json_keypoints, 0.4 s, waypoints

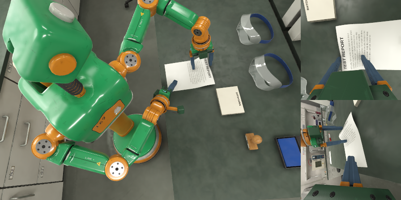R 188 291 893, -22 84 -50, 12 -49 -86, 0. L 222 450 869, 15 3 -99, -67 -73 -13, 66. Camera 407 18 1610, -33 19 -93, 75 64 -13
{"right": {"points": [213.7, 190.6, 953.6, 186.6, 295.9, 901.9, 189.0, 286.2, 884.6]}, "left": {"points": [203.8, 446.0, 987.1, 193.2, 418.6, 863.2, 250.8, 480.9, 874.0]}}

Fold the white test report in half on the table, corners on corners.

{"right": {"points": [212.4, 190.7, 953.3, 185.3, 296.1, 901.7, 187.7, 286.2, 884.2]}, "left": {"points": [152.9, 465.4, 972.9, 190.3, 421.0, 859.5, 245.9, 480.1, 887.0]}}
